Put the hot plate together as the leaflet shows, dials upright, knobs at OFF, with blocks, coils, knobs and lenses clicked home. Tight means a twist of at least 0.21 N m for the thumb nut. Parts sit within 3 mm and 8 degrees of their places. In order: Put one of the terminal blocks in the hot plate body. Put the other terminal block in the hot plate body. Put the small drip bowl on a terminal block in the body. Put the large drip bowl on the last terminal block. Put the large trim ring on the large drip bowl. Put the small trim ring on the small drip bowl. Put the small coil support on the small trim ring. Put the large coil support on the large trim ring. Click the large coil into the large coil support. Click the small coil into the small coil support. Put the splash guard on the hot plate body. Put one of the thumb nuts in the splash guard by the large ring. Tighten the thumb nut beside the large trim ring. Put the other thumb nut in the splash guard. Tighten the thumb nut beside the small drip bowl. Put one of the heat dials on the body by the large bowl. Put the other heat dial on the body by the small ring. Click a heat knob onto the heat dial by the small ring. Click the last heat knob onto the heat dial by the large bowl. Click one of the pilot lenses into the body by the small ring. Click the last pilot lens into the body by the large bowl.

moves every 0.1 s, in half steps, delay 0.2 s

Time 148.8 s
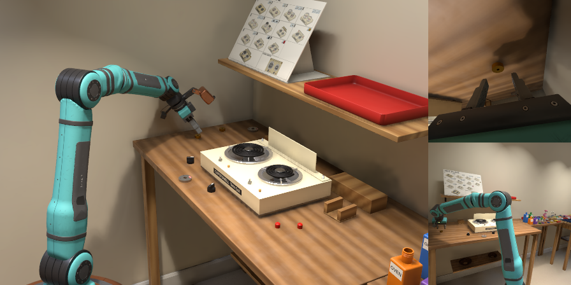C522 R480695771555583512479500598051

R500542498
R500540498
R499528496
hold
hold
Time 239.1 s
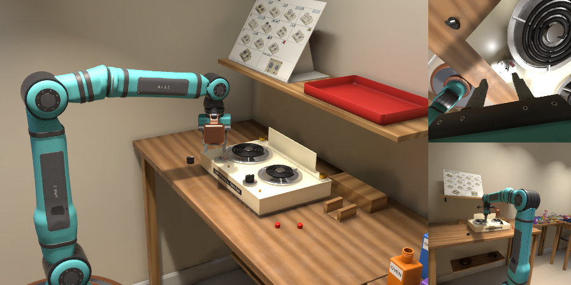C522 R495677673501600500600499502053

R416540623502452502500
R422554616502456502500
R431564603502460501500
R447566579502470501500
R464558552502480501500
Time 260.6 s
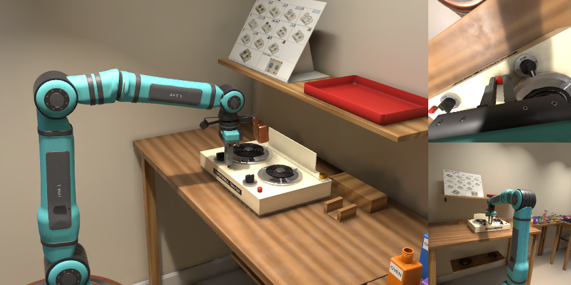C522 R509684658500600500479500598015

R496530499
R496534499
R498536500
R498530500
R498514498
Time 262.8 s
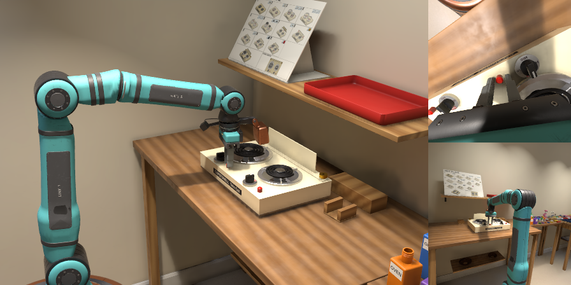C522 R509684658500600499479501598025

R443394455510480478533
R437396450511476474500
R432398447510476472500
R434404444509476473500
R438412449507478475500
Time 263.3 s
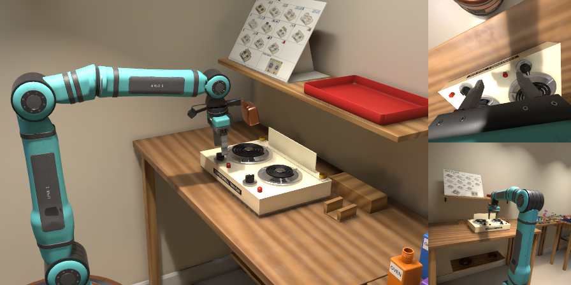C522 R500665651512599506467498594070

R450430458506482479500
R464448469505486485500
R477468483502492490500
R487482489
hold
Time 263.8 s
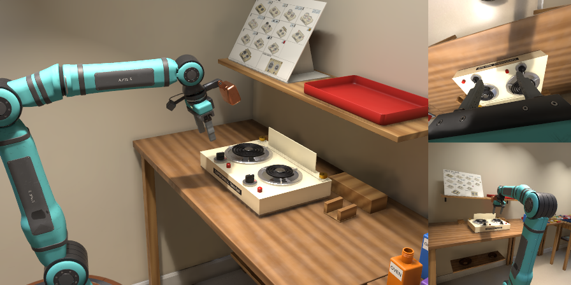C522 R490651643525596513456499590070

hold
hold
R498498499
hold
hold
hold
R498500499
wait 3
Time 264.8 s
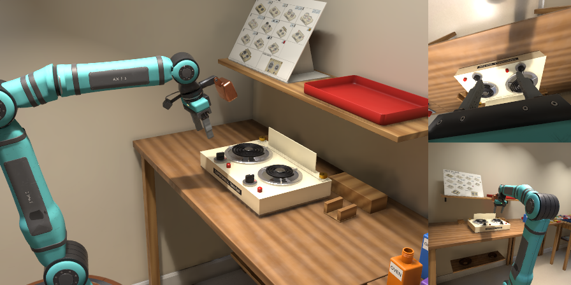C522 R489649642526596514454500589070

hold
hold
hold
hold
hold
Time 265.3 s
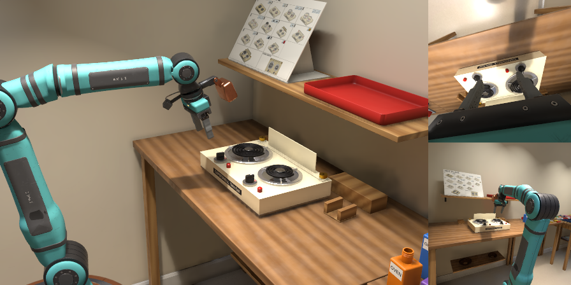C522 R489650642526596514454500589070

hold
hold
hold
hold
hold
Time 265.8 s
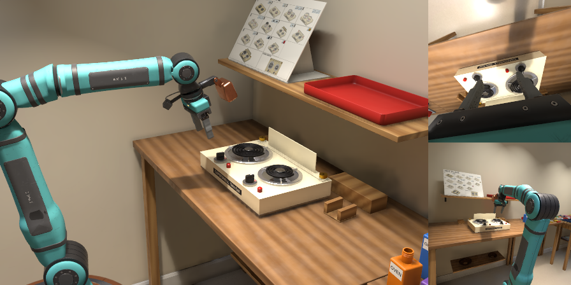C522 R489650642526596514454500589070

done
